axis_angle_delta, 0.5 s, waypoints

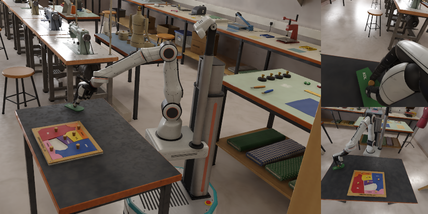R 607 -244 841, 45 -3 -89, 1 -100 4, 3, tips 21 48 176, 22 84 178, 9 62 97, -14 58 87, -30 57 78. Base. Camera 754 1751 1711, -31 -86 -40, -95 30 8

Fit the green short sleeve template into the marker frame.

position: 2.1 4.4 4.1; rotation: 0.00 -0.05 -1.00 2.0; gripper: 0.0; thumb: 0.0 0.4 -0.1; index: 0.0 -0.3 -0.1; middle: 0.0 0.0 0.0; ring: 0.0 0.0 0.0; little: 0.1 0.0 0.0
base: 0.0 0.0 0.0
